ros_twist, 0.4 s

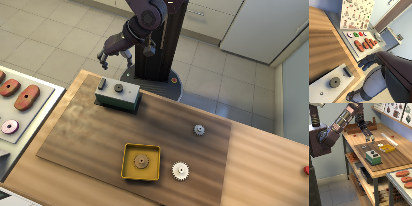R 442 -119 197, 0 0 -100, 15 -99 0, 60, tips 12 3 104, 20 75 105, 5 76 105, -9 34 55, -18 33 50. Base. Camera 818 -13 665, -48 4 -88, -8 99 9

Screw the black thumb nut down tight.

finished: true
